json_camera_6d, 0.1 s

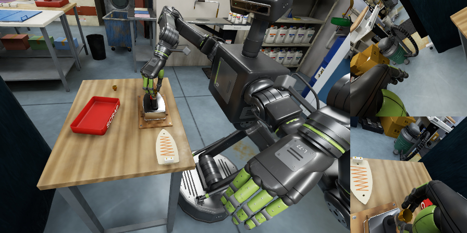R -87 -110 721, -6 76 65, -60 49 -63, 23, tips 15 27 124, 25 65 125, 6 65 126, -10 43 56, -22 42 51. L 144 140 324, -7 76 65, 89 -24 38, 96, tips 15 12 123, 21 -106 124, 4 -106 125, -13 -107 122, -28 -104 102. Base. Camera 1406, 6 -76 -65
{"right": {"position": [-0.087, -0.110, 0.721], "rotation": [0.799, 0.429, -0.422, -0.598, 0.491, -0.634], "gripper": 0.023, "thumb": [0.015, 0.027, 0.124], "index": [0.025, 0.065, 0.125], "middle": [0.006, 0.065, 0.126], "ring": [-0.010, 0.043, 0.056], "little": [-0.022, 0.042, 0.051]}, "left": {"position": [0.144, 0.140, 0.324], "rotation": [-0.448, -0.607, 0.657, 0.891, -0.243, 0.383], "gripper": 0.096, "thumb": [0.015, 0.012, 0.123], "index": [0.021, -0.106, 0.124], "middle": [0.004, -0.106, 0.125], "ring": [-0.013, -0.107, 0.122], "little": [-0.028, -0.104, 0.102]}, "base": [0.000, 0.000, 0.000]}

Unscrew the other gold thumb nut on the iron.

{"right": {"position": [-0.087, -0.109, 0.721], "rotation": [0.589, 0.555, -0.587, -0.805, 0.344, -0.483], "gripper": 0.034, "thumb": [0.016, 0.022, 0.125], "index": [0.025, 0.070, 0.126], "middle": [0.006, 0.072, 0.126], "ring": [-0.010, 0.041, 0.060], "little": [-0.022, 0.041, 0.053]}, "left": {"position": [0.144, 0.140, 0.324], "rotation": [-0.448, -0.608, 0.656, 0.891, -0.243, 0.383], "gripper": 0.096, "thumb": [0.015, 0.012, 0.123], "index": [0.021, -0.106, 0.124], "middle": [0.004, -0.106, 0.125], "ring": [-0.013, -0.107, 0.122], "little": [-0.028, -0.104, 0.102]}, "base": [0.000, 0.000, 0.000]}
